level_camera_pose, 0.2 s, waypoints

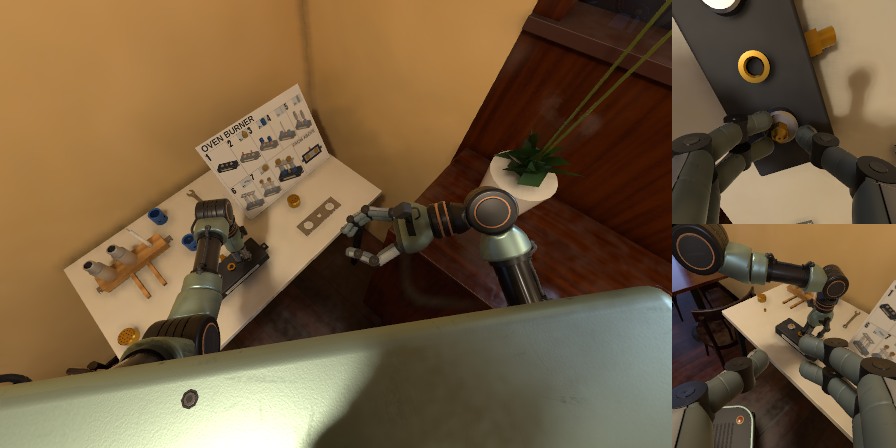R 31 472 223, -89 46 -2, -8 -11 99, 24, tips 0 -21 145, 12 20 146, -12 20 146. L -295 806 342, 0 100 0, -39 0 92, 18, tips 0 18 145, 12 -18 147, -12 -16 146. Base. Head -8 61. Camera 874, 0 88 48, 100 0 0
R508618306411546498492489599024t500500500i500500500m500500500 L426701336500600500461500592018t500500500i500500500m500500500 B500500500 E500500

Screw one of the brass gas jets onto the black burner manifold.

R508618306411546498492488599024 L426698335500600500460500592018t500499500i500501500m500497501 B500500499
